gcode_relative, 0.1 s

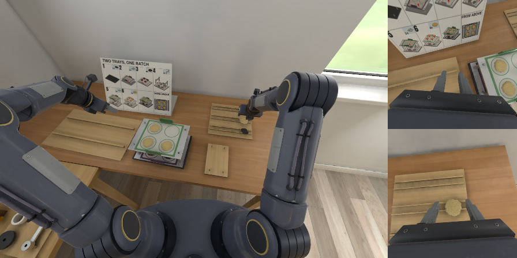R 629 -307 65, 48 -9 -87, -19 -98 0, 64. L 559 379 196, 43 -26 -87, -52 -86 0, 28. Base. Camera 48 -1 719, 60 -1 -80, -1 -100 0

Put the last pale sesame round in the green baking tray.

G4 P0
